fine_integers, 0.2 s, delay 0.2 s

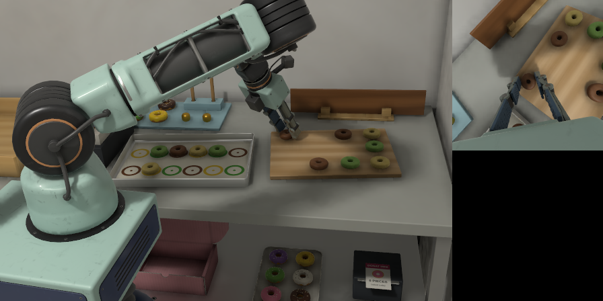R 641 -217 44, 43 -25 -87, -51 -86 -1, 38. Camera -559 -437 664, 83 27 -49, 26 -96 -8
64058,-21745,4370,28104,-7763,7534,3774

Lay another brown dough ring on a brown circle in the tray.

62705,-19730,7151,27416,-9398,7181,3704
